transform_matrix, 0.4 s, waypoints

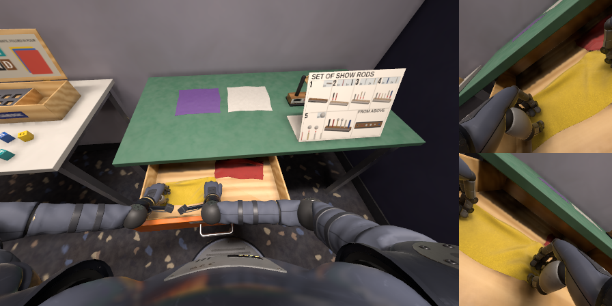R 389 74 683, 13 5 -99, 99 2 13, 14, tips 15 32 124, 21 60 125, 4 61 125, -13 59 122, -28 61 110. L 391 274 684, 13 -5 -99, -99 -3 -13, 16, tips 15 -31 124, 21 -62 125, 4 -62 125, -12 -60 122, -28 -62 109. Base. Head -3 54. Camera 123 -4 1381, 58 -3 -81, -5 -100 0
right matrix: -0.031 0.991 0.133 0.389 0.998 0.024 0.052 0.074 0.048 0.134 -0.990 0.683; gripper: 0.014; thumb: 0.015 0.032 0.124; index: 0.021 0.060 0.125; middle: 0.004 0.061 0.125; ring: -0.013 0.059 0.122; little: -0.028 0.061 0.110
left matrix: 0.026 -0.991 0.134 0.391 -0.998 -0.033 -0.048 0.274 0.052 -0.132 -0.990 0.684; gripper: 0.016; thumb: 0.015 -0.031 0.124; index: 0.021 -0.062 0.125; middle: 0.004 -0.062 0.125; ring: -0.012 -0.060 0.122; little: -0.028 -0.062 0.109
base: 0.000 0.000 0.000
head: -0.053 0.947

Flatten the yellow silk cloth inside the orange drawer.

right matrix: -0.027 0.979 0.201 0.413 0.998 0.017 0.053 0.079 0.048 0.202 -0.978 0.684; gripper: 0.000; thumb: 0.016 0.048 0.119; index: 0.021 0.050 0.122; middle: 0.004 0.056 0.123; ring: -0.013 0.055 0.122; little: -0.028 0.057 0.110
left matrix: 0.022 -0.979 0.203 0.413 -0.998 -0.032 -0.047 0.278 0.053 -0.202 -0.978 0.685; gripper: 0.000; thumb: 0.016 -0.039 0.122; index: 0.021 -0.057 0.124; middle: 0.004 -0.059 0.124; ring: -0.012 -0.058 0.122; little: -0.027 -0.061 0.109
